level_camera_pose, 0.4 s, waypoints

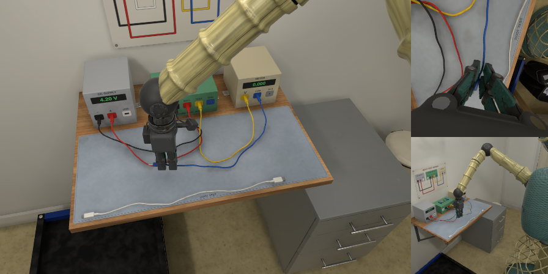R -96 681 512, 0 100 0, 2 0 -100, 10. Camera 755, 1 75 66, 100 -1 0
R476670378500600500502500400010

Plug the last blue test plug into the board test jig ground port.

R489665393501600500450500413000
